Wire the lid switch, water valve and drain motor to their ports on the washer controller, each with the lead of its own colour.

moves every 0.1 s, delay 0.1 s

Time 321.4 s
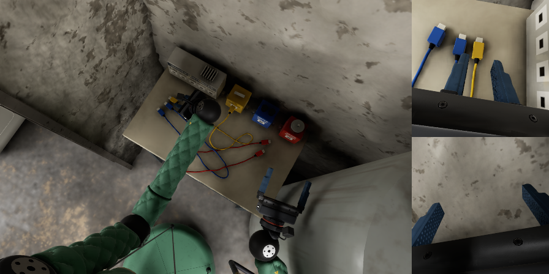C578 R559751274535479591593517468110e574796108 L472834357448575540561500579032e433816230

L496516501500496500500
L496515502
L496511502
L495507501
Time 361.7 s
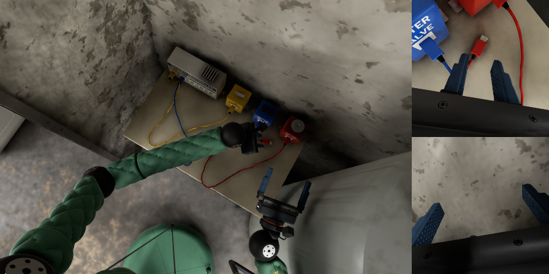C578 R559751274535479591593517468110e574796108 L554833315556583505509500400037e405805273

L513525503
L508518502
L503509500
L501503500
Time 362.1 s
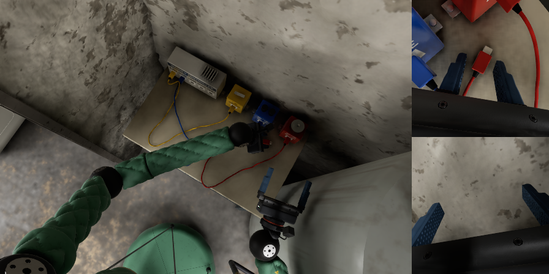C578 R559751274535479591593517468110e574796108 L559843316556583505508500400039e409805272

hold
hold
L499498499500500500461
hold
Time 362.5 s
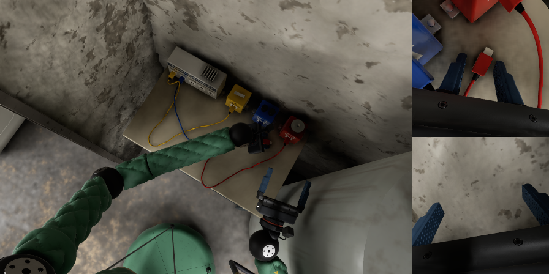C578 R559751274535479591593517468110e574796108 L560843316556583505509500400039e410805272

hold
hold
hold
hold
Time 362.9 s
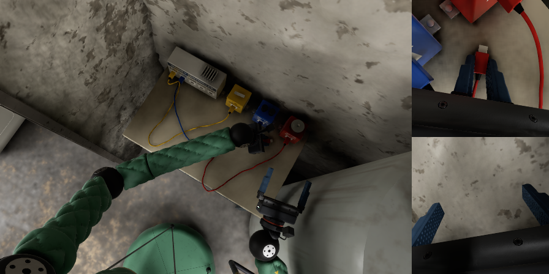C578 R559751274535479591593517468110e574796108 L560843316556583505508500400017e410805272

hold
L498490500
L496479500
L489467503500497500500
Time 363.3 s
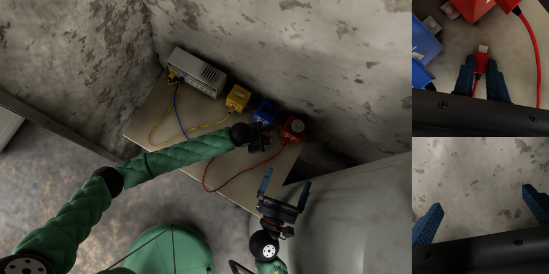C578 R559751274535479591593517468110e574796108 L559839316556583505508500400017e409805272

L480458508500493500500
L471460513500489500500
L464467516500486500500
L458474519500484500500
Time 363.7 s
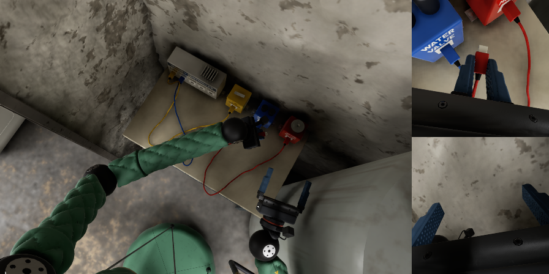C578 R559751274535479591593517468110e574796108 L548823322554583514524500403017e401804273

L455481521500485500500
L454486523500486500500
L454492523500486501500
L454496524500486501500
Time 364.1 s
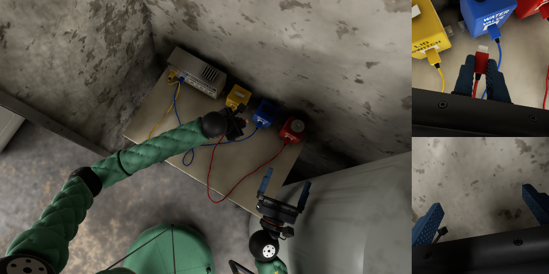C578 R559751274535479591593517468110e574796108 L528817332549583525545500411017e388805271

L454499524500487500500e476502491
L453503525500487500500
L453507526500486500500
L456510526500485500500
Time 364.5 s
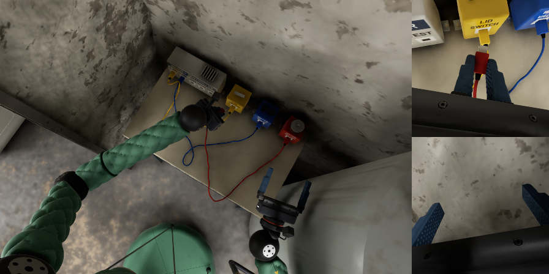C578 R559751274535479591593517468110e574796108 L508819343543583534563500422017e376806267

L458515527500484500500
L463520528501483501500
L467524528501483501500
L478524523500486500500
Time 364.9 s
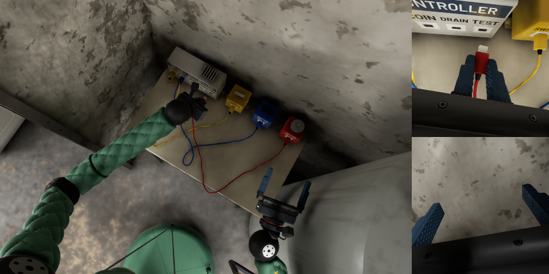C578 R559751274535479591593517468110e574796108 L491828356533584544580500440017e371807262

L489520516500491500500
L496510507
L499502501500499500500
hold
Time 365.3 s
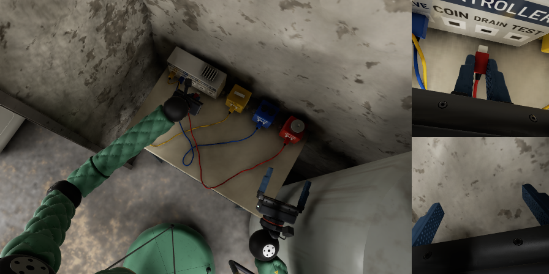C578 R559751274535479591593517468110e574796108 L488833361529584547585500447017e373808260

hold
L501500504501499500500
L504501509
L505500510
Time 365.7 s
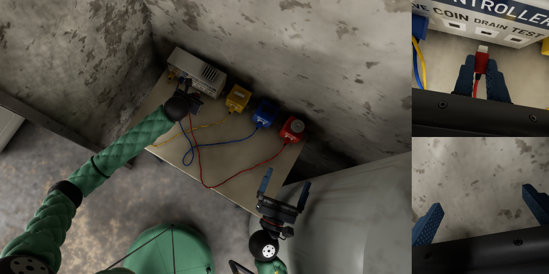C578 R559751274535479591593517468110e574796108 L490834362529583547585500448017e374808261

L505499508
L504498507
L503498507
L503498507
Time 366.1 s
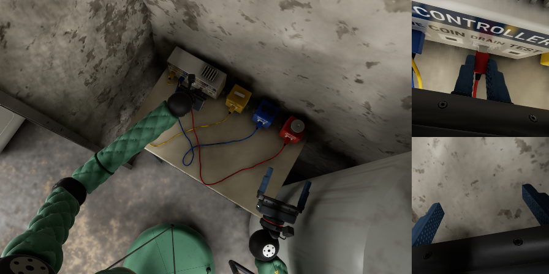C578 R559751274535479591593517468110e574796108 L492834366528583547585501448017e377807263

L504499508
L504499509501500499500
L505499509
L503499507
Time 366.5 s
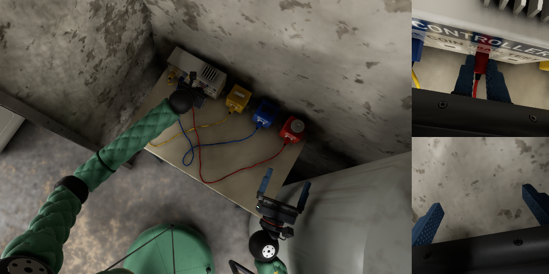C578 R558751274535479591593517468110e574796108 L493834368528584547585500448017e379807265

hold
hold
L500499502
L498499498
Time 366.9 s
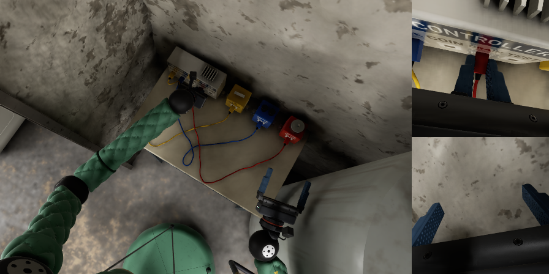C578 R559751274535479591593517468110e574796108 L493834368529584547585500448017e379807265

hold
hold
hold
L499499498500500500515
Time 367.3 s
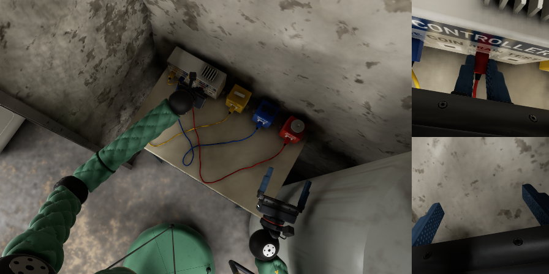C578 R559751274535479591593517468110e574796108 L493834368529583548585500448017e378807264

hold
hold
hold
L499498499
hold
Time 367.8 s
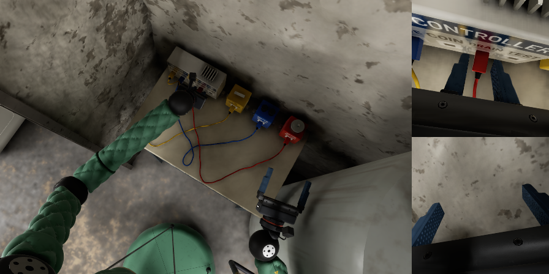C578 R559751274535479591593517468110e574796108 L493834367529583548585500448032e378807264

hold
L496491495500500500504
L493482489500500500514
L488473481
L484467474500500500506
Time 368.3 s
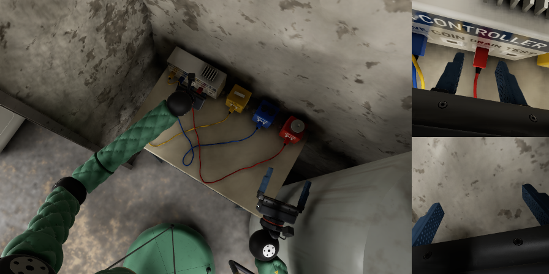C578 R559751274535479591593517468110e574796108 L491829364529583548585500448046e374807262

L481465470
L480466468
L479471467
L479473466
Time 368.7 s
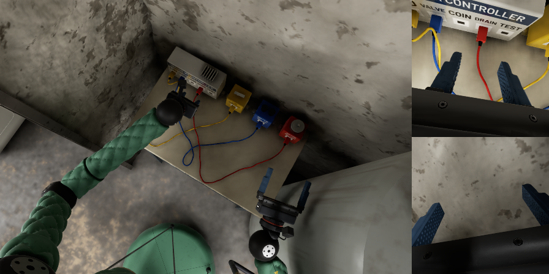C578 R559751274535479591593517468110e574796108 L482814351529583548585501448052e365807257

L482479470
L486485478
L492492489
hold
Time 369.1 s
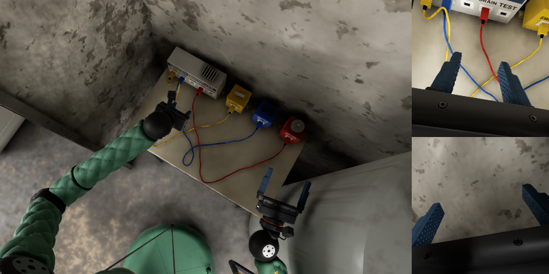C578 R559751274535479591593517468110e574796108 L476806340529583548585501448052e359807253

L500499499
hold
hold
hold
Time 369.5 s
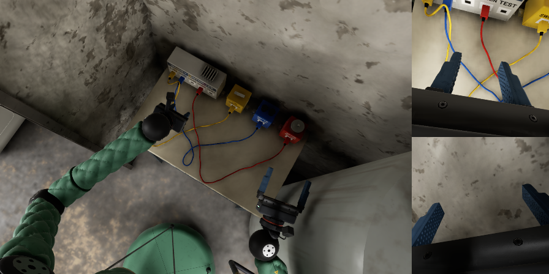C578 R559751274535479591593517468110e574796108 L476807339529583548585501448052e359807253

hold
hold
hold
hold
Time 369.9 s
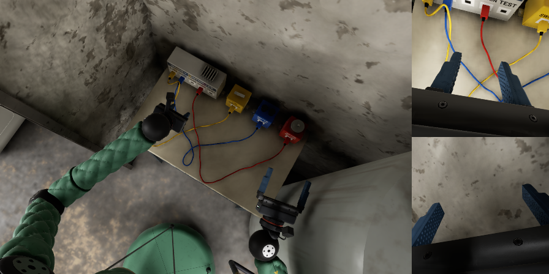C578 R559751274535479591593517468110e574796108 L475806339529583548585501448052e359807253

hold
hold
hold
hold
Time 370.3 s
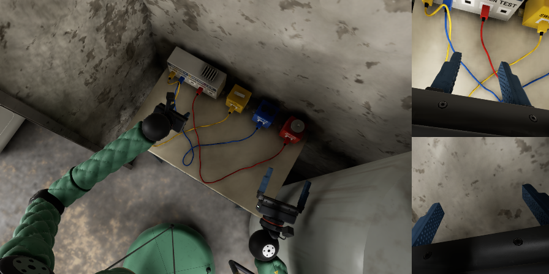C578 R559751274535479591593517468110e574796108 L476806339529583548585501448052e359807253

done
